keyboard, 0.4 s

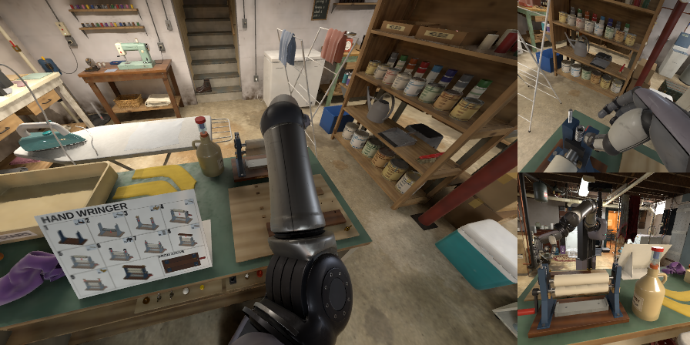R 178 422 715, -12 82 56, 98 -1 22, 17, tips 12 19 104, 13 60 105, 6 37 62, -8 34 55. Base. Head -56 46. Camera 682, 0 72 70, 100 0 0

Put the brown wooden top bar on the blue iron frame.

> d9 f7 s18 k3 q7 l4 z31 thumb 0 -18 0 index 0 19 0
